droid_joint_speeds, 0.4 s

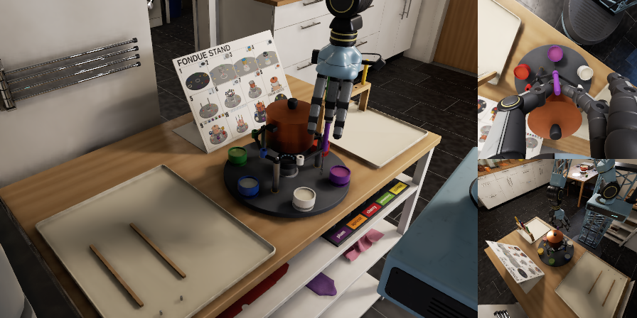R joints 66 30 48 126 -32 39 -109, 514 -206 227, -1 5 -100, -39 92 5, 15, tips 0 -20 175, 30 99 175, 0 18 177, -30 96 176. Torso joints 643. Camera 71 637 727, 55 -61 -57, -74 -67 0

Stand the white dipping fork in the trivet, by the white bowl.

[0.06, -0.05, -0.04, -0.21, 0.20, 0.16, 0.30, 0.78, 0.000, -0.007, 0.003, 0.000, 0.039, -0.028, 0.000, 0.010, 0.001, 0.000, 0.049, -0.033, 0.001]
